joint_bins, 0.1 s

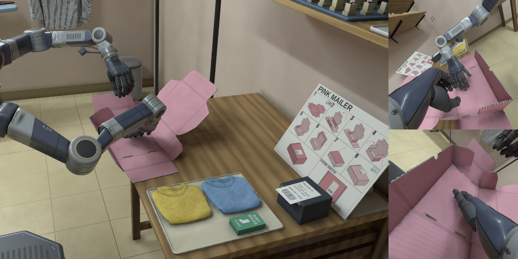R joints 21 66 -63 56 82 -84 -66, 567 -83 783, 2 -12 -99, -6 99 -12, 29, tips 56 104 74, 26 143 97, 4 153 102, -18 145 98, -39 120 88. L joints 47 88 -81 81 121 -63 -47, 532 112 937, 4 -20 -98, -25 94 -21, 22, tips 15 -28 124, 21 -65 125, 4 -65 125, -13 -67 121, -28 -69 109. Torso joints 465. Base. Camera 222 -1327 1596, 36 80 -49, 92 -38 5

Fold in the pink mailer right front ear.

128 130 129 129 129 126 130 38 128 128 128 128 128 128 128 128 128 128 128 128 128 128 128 120 129 120 123 126 132 129 60 128 128 128 128 128 128 128 128 128 128 128 128 128 128 128 124 128 128 128
